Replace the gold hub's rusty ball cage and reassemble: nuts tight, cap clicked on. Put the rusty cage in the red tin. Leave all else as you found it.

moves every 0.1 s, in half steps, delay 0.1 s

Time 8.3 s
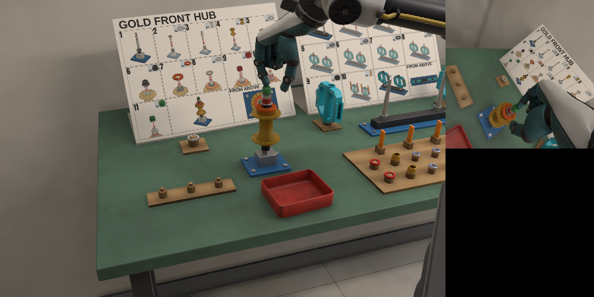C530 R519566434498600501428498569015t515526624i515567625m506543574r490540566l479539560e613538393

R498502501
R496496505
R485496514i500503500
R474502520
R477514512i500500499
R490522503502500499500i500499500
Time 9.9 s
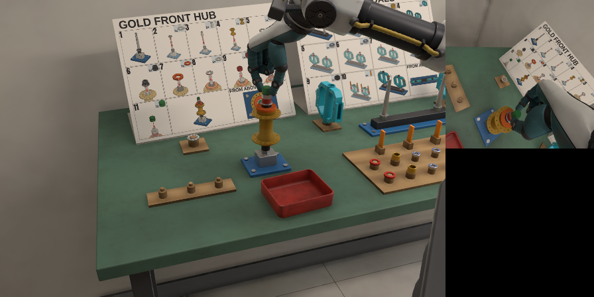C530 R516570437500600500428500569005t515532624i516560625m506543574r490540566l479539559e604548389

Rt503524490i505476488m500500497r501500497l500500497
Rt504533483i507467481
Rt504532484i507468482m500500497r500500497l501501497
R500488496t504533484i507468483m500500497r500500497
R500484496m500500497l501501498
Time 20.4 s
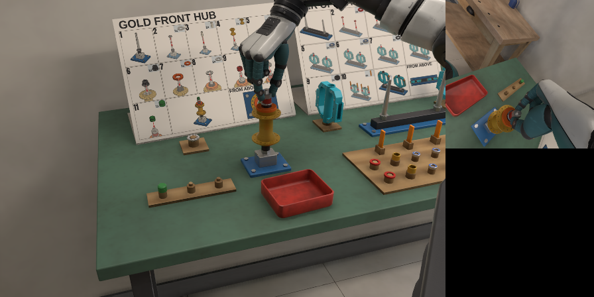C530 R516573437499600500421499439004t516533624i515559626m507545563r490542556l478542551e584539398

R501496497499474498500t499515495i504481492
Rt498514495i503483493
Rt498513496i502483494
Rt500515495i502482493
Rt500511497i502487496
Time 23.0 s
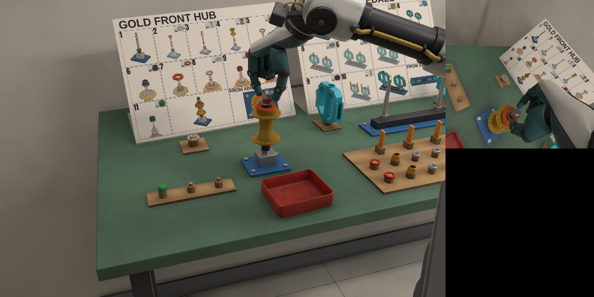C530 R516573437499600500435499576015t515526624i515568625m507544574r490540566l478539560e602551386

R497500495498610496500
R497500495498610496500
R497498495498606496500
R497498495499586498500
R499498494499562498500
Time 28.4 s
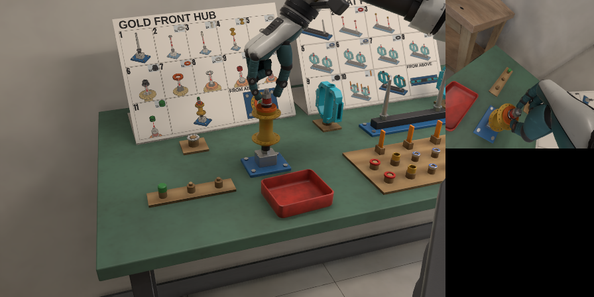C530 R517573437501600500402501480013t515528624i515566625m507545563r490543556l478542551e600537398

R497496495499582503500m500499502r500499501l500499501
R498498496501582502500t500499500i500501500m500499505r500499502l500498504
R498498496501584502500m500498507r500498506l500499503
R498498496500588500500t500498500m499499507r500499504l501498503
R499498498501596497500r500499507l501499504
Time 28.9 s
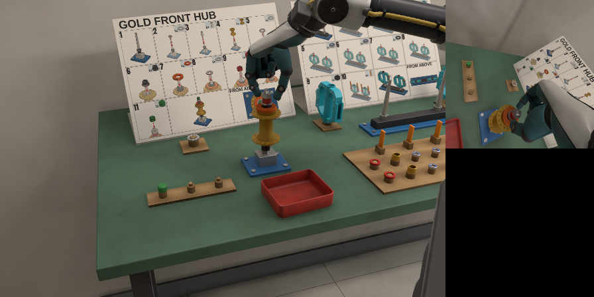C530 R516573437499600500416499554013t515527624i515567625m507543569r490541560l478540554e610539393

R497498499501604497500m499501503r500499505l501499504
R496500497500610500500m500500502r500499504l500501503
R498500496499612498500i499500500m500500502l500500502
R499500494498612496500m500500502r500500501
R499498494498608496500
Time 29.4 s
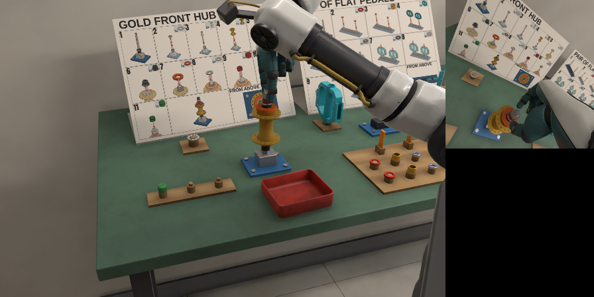C530 R517573437498600500489500599015t515526624i515568625m506543573r490540566l478539559e579563373

R497498495500588496500
R497498495500560496500
R500498496499532498500
hold
hold
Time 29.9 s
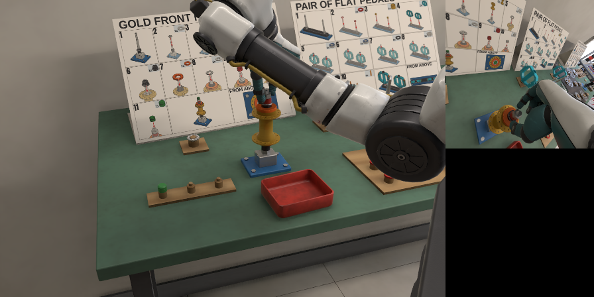C530 R516573437500600500554500584015t515526624i515568625m506543574r490540566l478539560e557561368

hold
Rt500505500i500495500
Rt500509500
Ri500495500
R501496497500498500500t500503500i500495500
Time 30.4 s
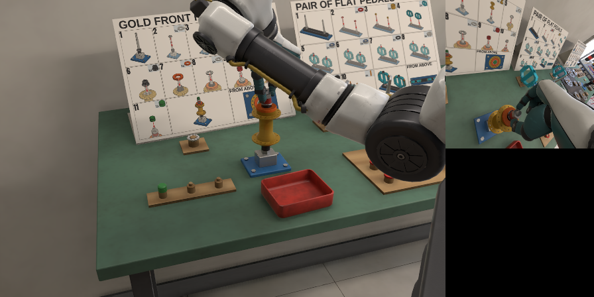C530 R516573437500600500555500584007t515531624i515564625m506543574r490540566l478539560e557561368

R501496497500490500500t500499500i500499500
R501496497500478500500t501504498i501494498m500500499r500500499l500500499
R501496497500452500500t502511497i502489496m500500497r500500497l501500497
R502496499500426500500t502516495i503484494
R502496499501406502500t501515495m500500497r500500497l501501497
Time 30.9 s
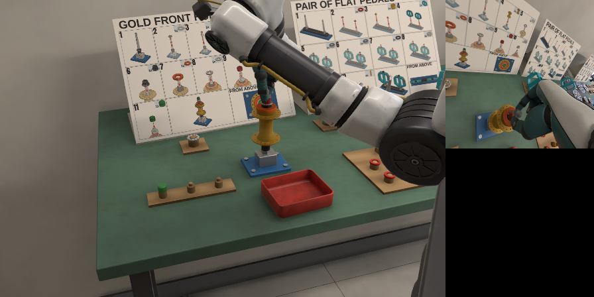C530 R516573437500600500531500595004t515533624i516561625m506543572r490540564l479539558e561562368

R502496499501396502500t501516495m500500497r500500497l501501497
R502494499501392502500m500500497r500500497
R499494498500392500500m500500497r500500497l500500498
R498496496500394500500m500500497r500500497l500500498
R500496496499398503500
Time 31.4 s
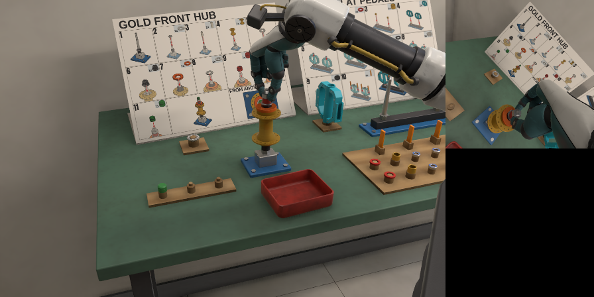C530 R516573437501600501439500579004t516533624i516560625m506544568r490540560l479540554e595557382

R500494496499406503500m500500497r500501498l500501498
R499494498498414501500
R499496498498418501500
R499496498498420501500t501513495i502483494m500501498r499501499l500501499
R499496498498418501500
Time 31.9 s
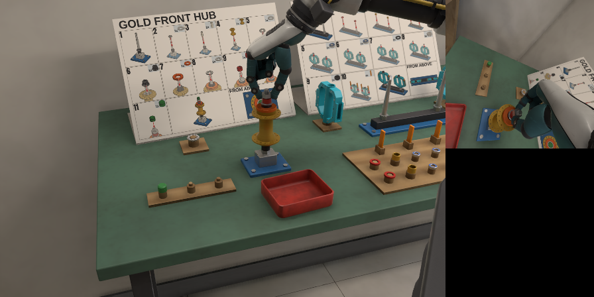C530 R516573437501600501401500515003t515535624i516561625m506544565r491541558l479541552e610535397

R499496498498416501500
R499496498500408500500i503484495r500501499
R499496498500404500500
R498494496500416500500
R500494496500434500500
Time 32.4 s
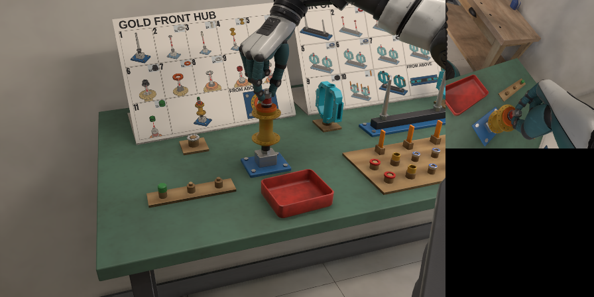C530 R516573437499600499427499432004t515534623i516561625m506545563r490542556l478541551e587539399

R500494496502462499500
R503494496502486499500
R503494496
Rt503516495i502486495r500501499
hold
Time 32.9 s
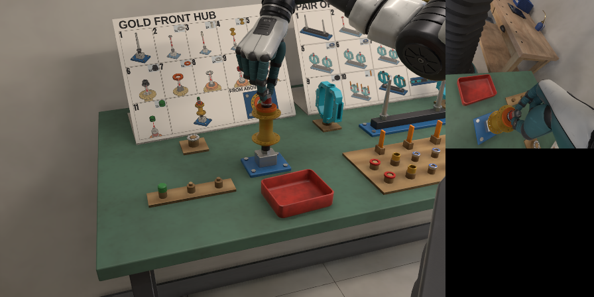C530 R516573437499600499445499416004t515533623i517560625m506545563r490542556l478541551e574538398

hold
hold
R503494496
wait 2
R503494496500502500500t502512496i501489496
R503494496500512500500t501504499i500496499
R504496498502550499500t500499500i500501500
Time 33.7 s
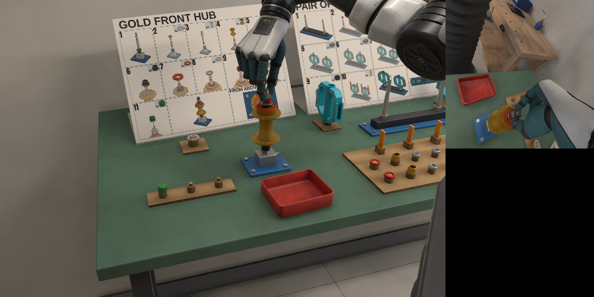C530 R516573437499600499445499417004t515533624i517560625m506545563r490543556l478541551e575538398

R504496498502588499500t500497500i500503500
R505494497500600500500t500495500i500504500
R503494496499594503500t500494500i499505499m500499505r500498504l500500503
R499496498501590502500i499504500m500498507l500499503
R498498496501584502500t500498501m500499508r500498507l501498506
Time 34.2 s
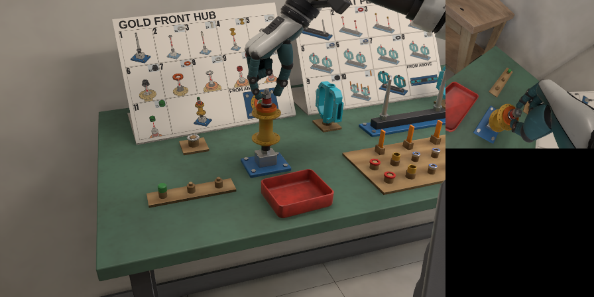C530 R517573437501600500402501480013t515528624i516567625m506544566r490542558l478541552e601536398

R495498496501580502500t500499501i499501500m500500503l500499504
R495498496501582502500i499499500m500500502r500500504l500500503
R498498496501584502500m500500502r500500502l500500502
R501498497500588500500i500499500r500500502
R499498498500596500500m500500502r500500502
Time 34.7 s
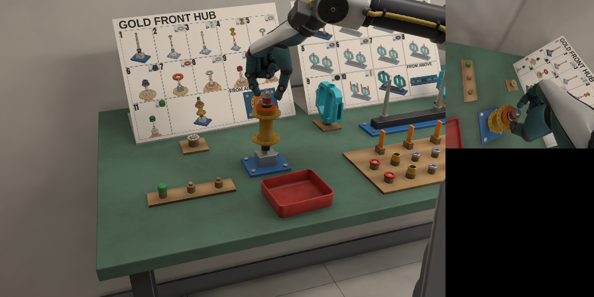C530 R517573437500600500416499554015t515526625i515569626m506543572r490541564l478540558e610539393

R497498499500604500500m500501502l500500501
R498498496499608498500
R497500495499610498500
R497500495498610496500l501499501
R497500495498608496500
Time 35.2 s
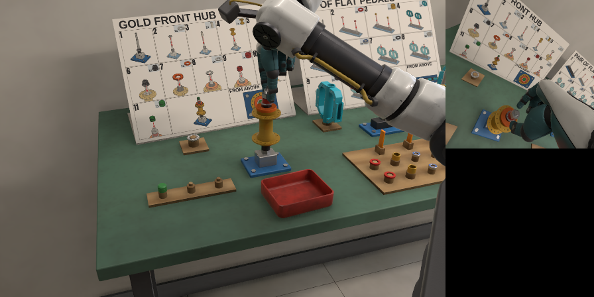C530 R517573437498600500497500600015t515526625i515568625m507544574r490541566l478540559e580563374

R497498495500588496500
R499498494500564496500
R500496496499536498500
hold
R503496496500502500500
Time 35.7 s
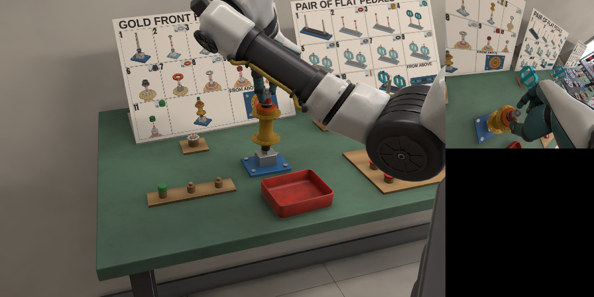C530 R516573437500600500555500584015t515526625i515568625m507544574r490541566l479539560e557561369

hold
hold
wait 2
R498498496
hold
hold
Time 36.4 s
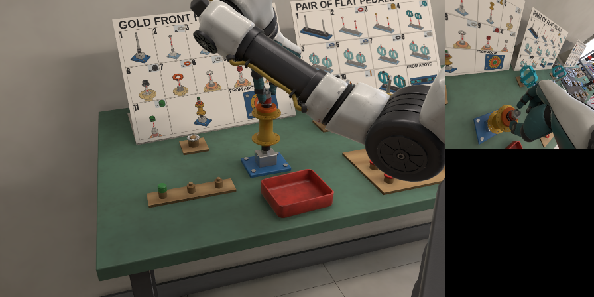C530 R516573437500600500555500583015t515526625i515568625m507544574r490541566l479539560e557561369

hold
Rt500506500i500495500
hold
Rt500506500i500495500
Rt500505500i500495500
Rt500502499i500499499
R501496497500498500500t501506498i501494498m500500499r500500499l500500499
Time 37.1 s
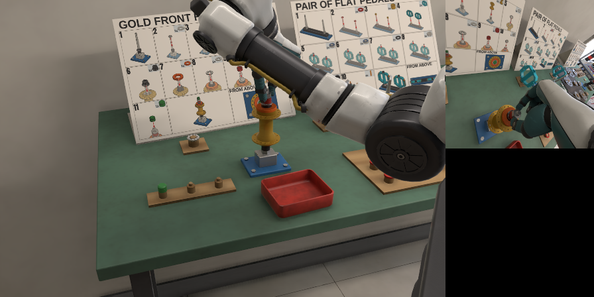C530 R516573437500600500555500584006t515532625i515563626m507544574r490541566l479539560e557561368

R501498497500490500500t501512496i502489496m500500497r500500497l500500497
R502496499500476500500t502517494i503484495
R502496499500452500500m500500497r500500497l501500497
R502496499500428500500m500500497r500500497l501501497
R502496499500406500500m500500497
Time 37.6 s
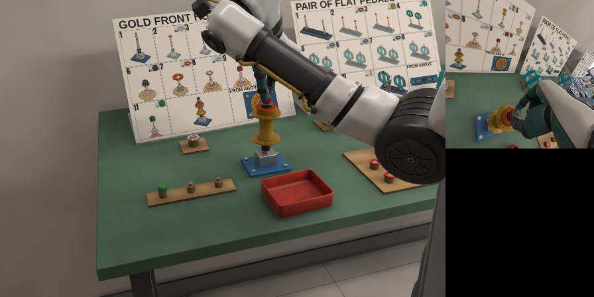C530 R516573437500600500543500590004t515533624i516560625m507544571r490540563l479539557e562562369

R500496500501394502500m500500497r500500497l500500498
R500496500501390502500m500500497r500500497l500500498
R499496498501392502500
R498496496500396500500i501487495m500500497r500501497l500501498
R498496496498396501500
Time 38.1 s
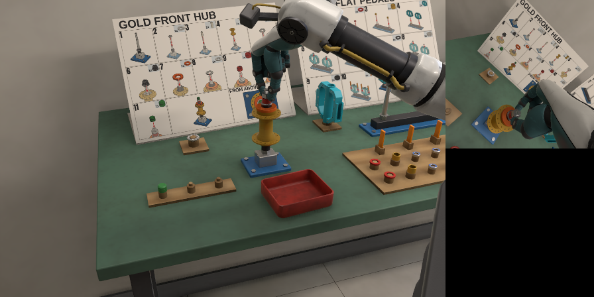C530 R516573437500600501455500590004t516533624i517560625m507544567r491540559l479540553e595556382

R498496496498404501500
R498494496499414503500m500501498r499501499l500501499
R499496498498418501500
R499496498498420501500
R499496498498418501500
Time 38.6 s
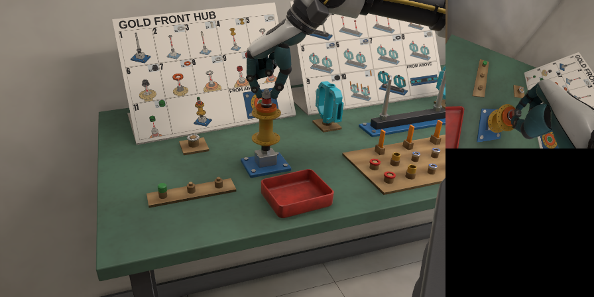C530 R516573437501600501401501515004t515534624i515561625m507545563r490542556l478541551e610535397

R499496498498414501500
R499496498500408500500
R500496496500404500500
R500494496500414500500i503484494r500501499
R500494496500434500500
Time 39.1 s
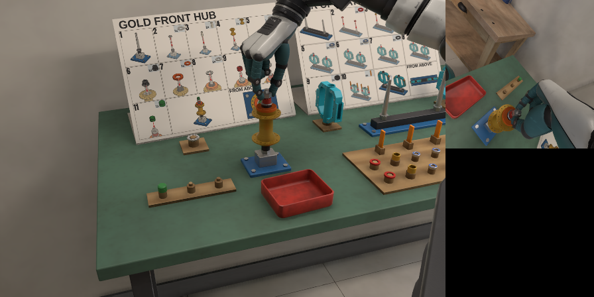C530 R516573437499600500422499437004t515534624i515561625m507545563r490542556l478541551e587539399

R502494495501464497500
R502494495501488497500
hold
hold
Rt502512497i502489497
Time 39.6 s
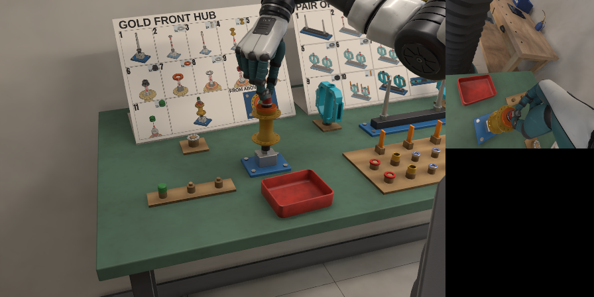C530 R516573437500600499445499416004t515533624i516560625m507545563r490543556l478541551e574538398

R503496496502512499500t501504499i501496499
R504496498502552499500t500499500i500501500
R504496500502592499500t500497500i499504500
R506496499500602500500t500496500i499505500
R504496498501596502500
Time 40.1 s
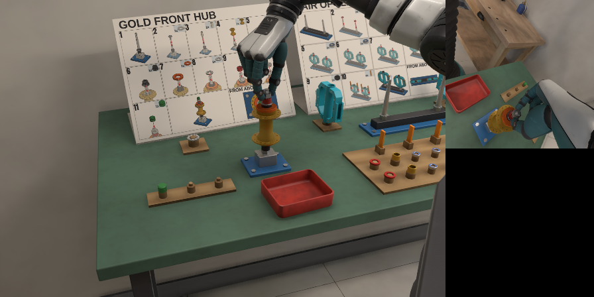C530 R516573437501600500426500432007t514532624i516561625m507545563r490543556l478541551e588539399

R499498498501590502500
R496498497501584502500
R495496496501582502500t501500500
R497496495501584502500t501498500m500499504r500500503l500500502
R498496496501584502500i500501500m500499506r500499503l500499503
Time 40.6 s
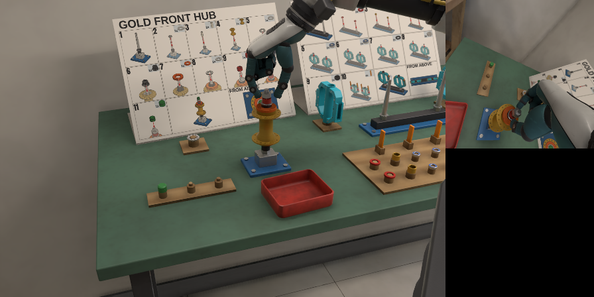C530 R516573437500600499402501518012t514528624i516566625m507545563r490543556l478541551e610534397

R498498496503586501500m500500506r500498507l501498506
R499498498502596499500t500499500m500500503r500499504
R499498498502604499500i499501500m499500502r500499503l500500503
R496498497501608497500m499500502r500500502l500500502
R497498495499612498500r500500502
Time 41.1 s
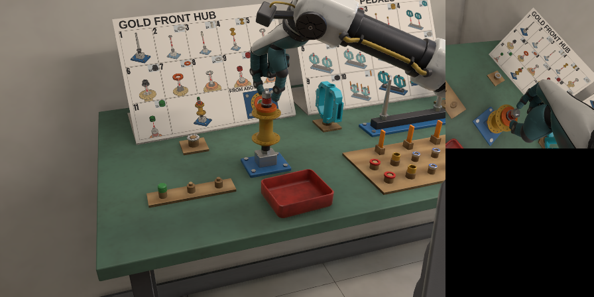C530 R517573437499600500441499581014t515526624i516567625m507544569r490541562l479539557e595556382

R497498495499612498500m500500502r500500502l500500502
R497498495498610496500m500500502r500500502
R497498495500586496500m500500502
R500496496501562497500m500500502l501499501
R503496496501532497500m500500502
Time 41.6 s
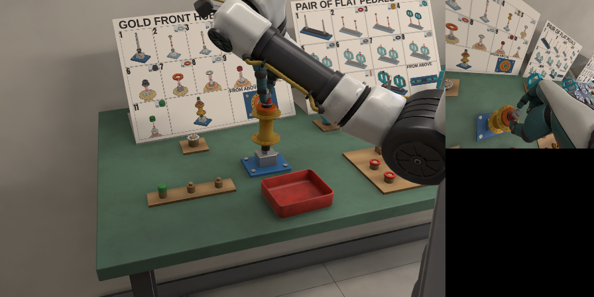C530 R516573437499600500542500591015t515526624i515568625m506544572r490541565l478540559e560562369

R501496497499510498500
hold
R500496496500500500500
Rt500504500i500495500
Ri501490500
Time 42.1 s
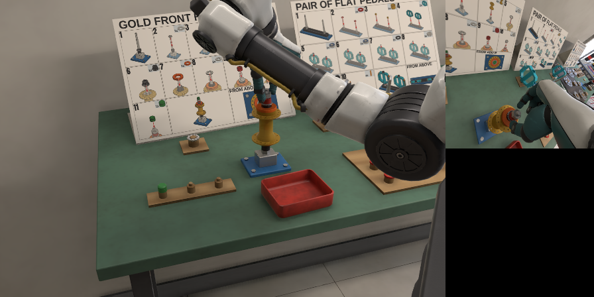C530 R516573437500600500555500583015t515526624i515568625m506543574r490541566l479539560e556560369

R501498497t500504500i501493500
Rt500504500i500496500
Ri500501500
Rt500503500
R501496497500498500500i501496499
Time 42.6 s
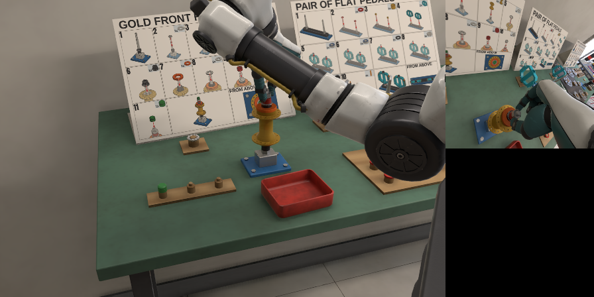C530 R516573437500600500555500583007t515531624i515562626m506544574r490541566l479539560e556560368

R501496497500490500500t501509497i502489497m500500498r500500498l500501498
R501496497500476500500t501515495i502483494m500500497r500500497l501500497
R501496497500452500500t501516494i502483494m500500497l501500497
R502496499500428500500m500500497r500500497l501500497
R502496499501406502500m500500497r500500497
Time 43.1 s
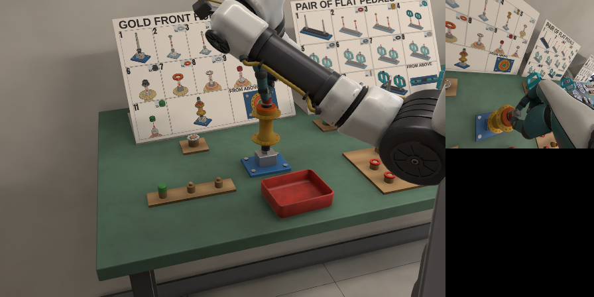C530 R516573437500600500531500595004t515533624i516560625m506544571r490540563l479539557e561562369

R502496499501394502500m500500497l500500498
R502496499501390502500m500500497r500500497l500500498
R501496497500392500500
R500496496500394500500m500500497r500501497l500501498
R500496496498396501500
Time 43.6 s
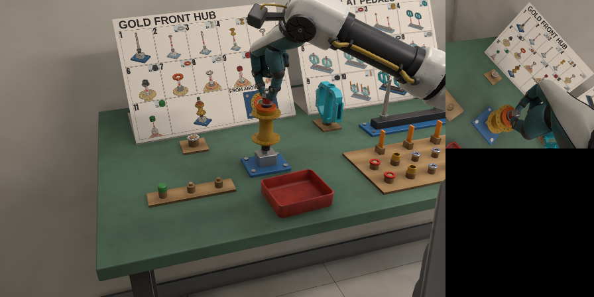C530 R516573437501600501439500579004t516533624i516560625m506544567r490540559l479539554e595556382

R500494496496404502500t500515495m500500497l500501498
R500494496498416501500
R499496498498420501500i503483494m500501498r499501499l500501499
R499496498498420501500
R502496499498418501500
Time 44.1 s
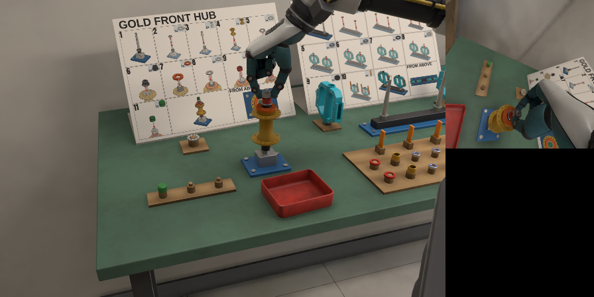C530 R516573437501600500400501507004t515534623i515561625m506545563r490542557l478541551e609535397

R502496499498414501500t502514496r500501499l500501499
R501496497500406500500
R501496497500404500500
R500496496500416500500
R500496496500434500500
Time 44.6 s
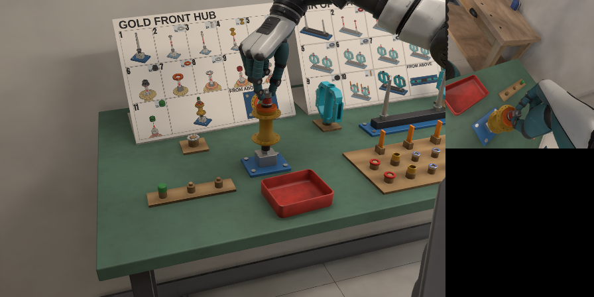C530 R516573437499600500427499431004t515534624i516560625m506545563r490543556l478542551e587539399

R502494495499464498500
R503494496501488497500
R503496496
hold
hold
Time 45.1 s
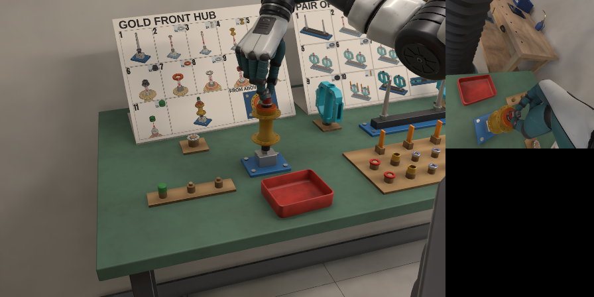C530 R516573437500600499445499416004t515533624i516560625m506545563r490543556l478542551e574538398

hold
R501496497500502500500t501508498i501492498
R501496497500512500500t499500500i500499500
R504496498502550499500t500498500i500502500
R504498498503588501500t500496500i500504500
R504496498501598502500t501494500i500506500m500500502r500499502l500499501
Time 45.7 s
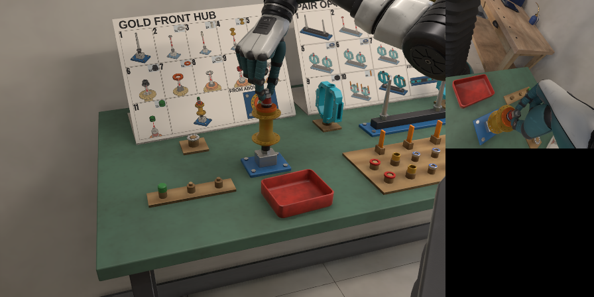C530 R516573437501600500432500427007t514532624i516562626m506545563r490543556l478542551e580539399

R503494496499596503500i499505499m500499506r500498506l501497503
R498496496499590503500i499504499m500499504r500498506l500499504
R497498495501584502500m500499507r500499503l501499503
R495496496501580502500i500500501r500500505l501499506
R495496496501582502500m500500505
